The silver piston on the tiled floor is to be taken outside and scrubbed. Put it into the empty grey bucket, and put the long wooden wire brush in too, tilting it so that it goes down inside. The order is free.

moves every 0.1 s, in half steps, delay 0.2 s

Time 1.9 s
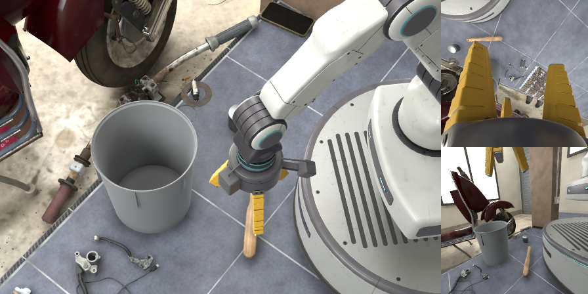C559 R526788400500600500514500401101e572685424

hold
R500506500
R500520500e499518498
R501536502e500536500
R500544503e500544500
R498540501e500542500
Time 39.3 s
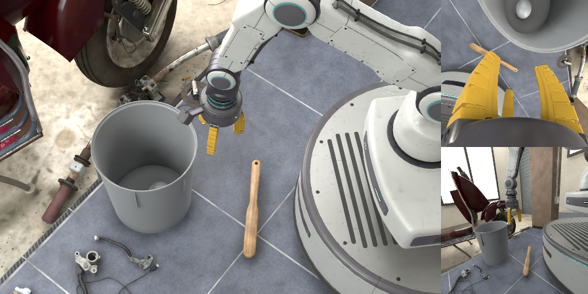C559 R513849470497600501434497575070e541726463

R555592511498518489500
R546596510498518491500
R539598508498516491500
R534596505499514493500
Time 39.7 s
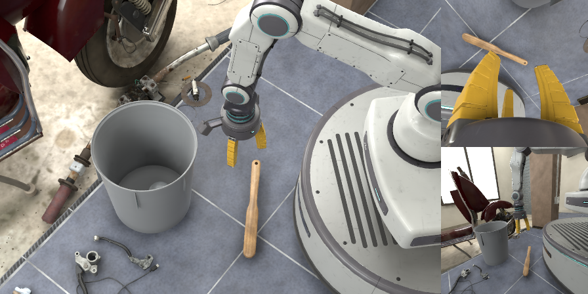C559 R527871473507600498447505585070e536745470

R530592503499514493500
R524584503499512493500
R515562502499508496500
R508536501
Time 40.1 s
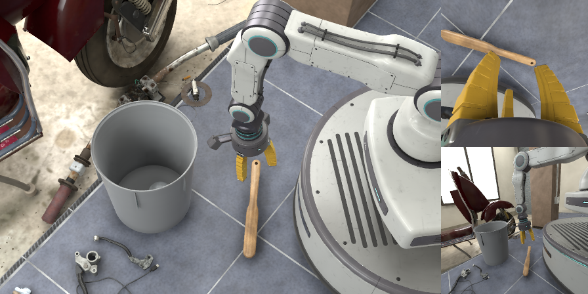C559 R533889474512599496456509589070e534761474

R503516500500502500500
hold
hold
hold
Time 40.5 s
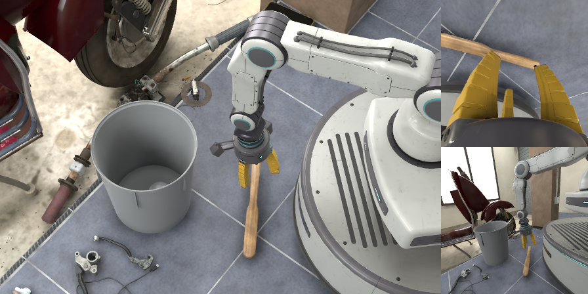C559 R535897474514599495459510591070e534770475

R500508500
R498520501
R498536501
R498548501
R500552500
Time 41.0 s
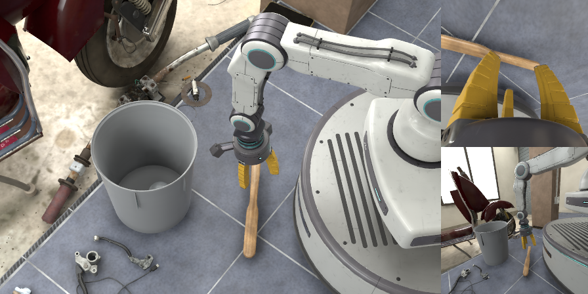C559 R535899474514599495459510590070e534772475

R500550500501502502500
R499540498
R499526498
R498512501
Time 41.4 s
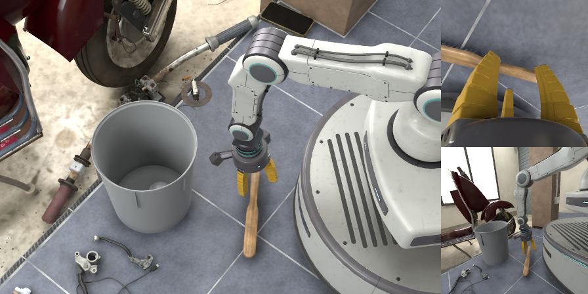C559 R535909475513599495459510591070e536783474

hold
R500500500
R500500500500500500460
R500500500500500500460
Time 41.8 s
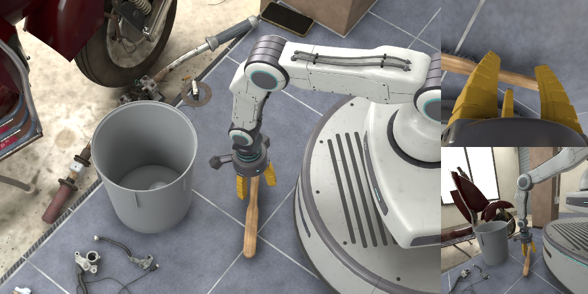C559 R534913475513599495459510591070e536787474

R500500500500500500460
hold
hold
R500498500500500500460
R500498500500500500460
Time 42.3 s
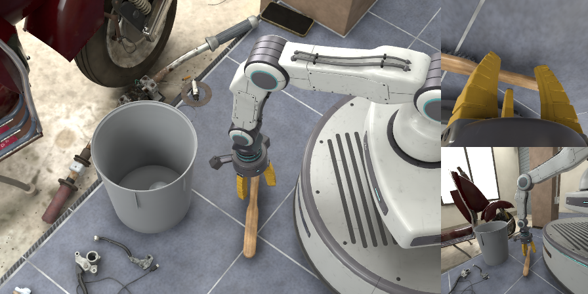C559 R534913475513599495459510591066e536787474

R500500500500500500463
hold
hold
hold
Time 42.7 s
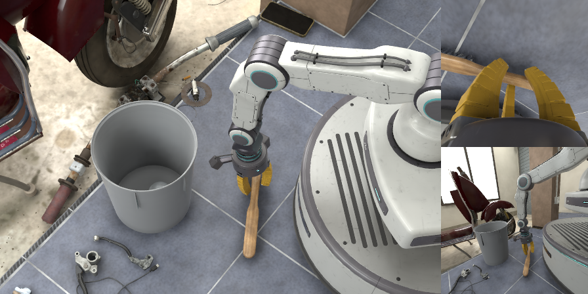C559 R534913475513599495459510591034e536787474

hold
hold
hold
R499492498
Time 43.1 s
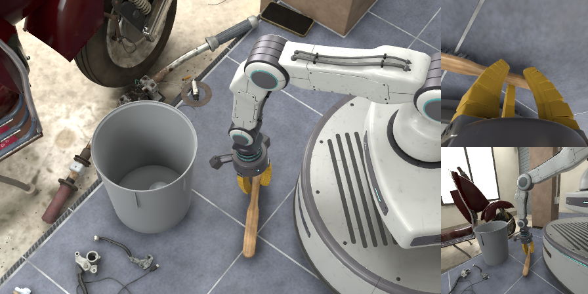C559 R534913475513599495459510591031e536787474

R499482498
R500470500
R501460502
R501456502
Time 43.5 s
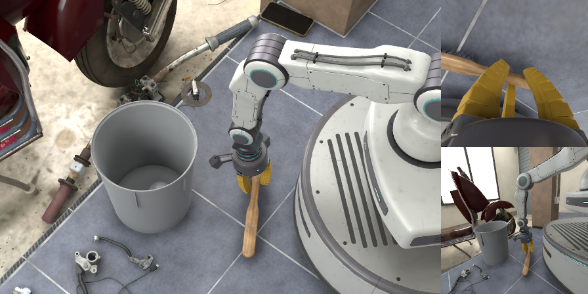C559 R534911474513599495459509591031e536785474

R500458503
R500466503
R501476502
R501488502
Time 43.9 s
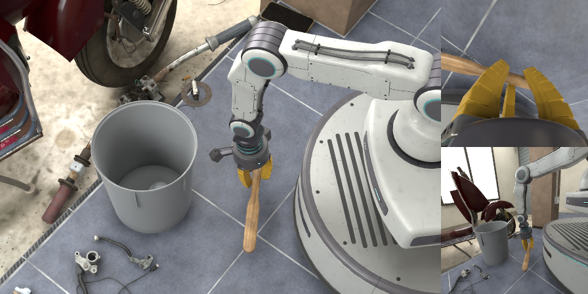C559 R534902474513599496459509591031e534776474

hold
hold
hold
hold
R501500504
